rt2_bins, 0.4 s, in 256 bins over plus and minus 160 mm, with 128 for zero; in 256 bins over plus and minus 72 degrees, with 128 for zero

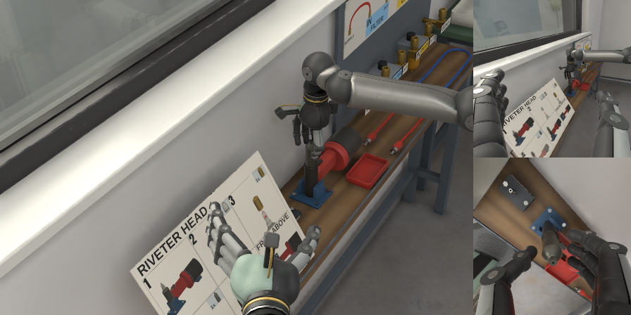R 601 -255 167, 9 -2 -100, 61 -79 7, 43, tips 0 -31 145, 23 30 146, 0 30 146, -23 30 146. L 465 334 484, 41 -91 -7, -90 -39 -21, 126, tips 0 76 145, 23 -74 147, 0 -74 147, -23 -74 147. Base. Camera 190 906 1127, 37 -69 -62, -91 -42 -8

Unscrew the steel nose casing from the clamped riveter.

0 130 129 111 129 136 128 181 128 129 128 128 126 128 128 126 128 128 126 128 128 128 128 128 128 128 0 128 128 128 128 128 128 128 128 128 128 128 128 128 128 128
